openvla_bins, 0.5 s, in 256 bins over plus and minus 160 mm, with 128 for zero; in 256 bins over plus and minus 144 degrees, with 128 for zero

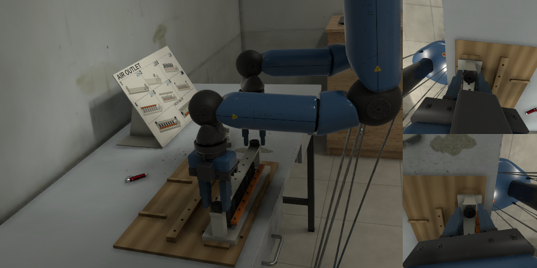R 152 18 1280, 10 91 39, 98 -3 -19, 36. L 34 152 993, 10 92 39, -90 -9 44, 36. Base. Camera 645, -10 -91 -39

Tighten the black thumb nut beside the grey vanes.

128 128 128 125 105 118 0 128 128 128 125 105 118 0 128 128 128
